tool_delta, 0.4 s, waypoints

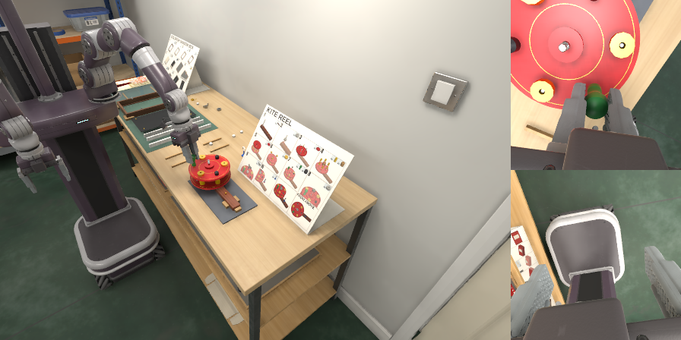R -715 656 724, 0 100 0, -80 0 -60, 94. L -232 627 830, 13 99 -10, -58 -1 -82, 22. Base. Camera 755, 0 64 77, 100 0 0

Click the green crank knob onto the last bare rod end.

R500500500 L498500508500500500478 B500500500
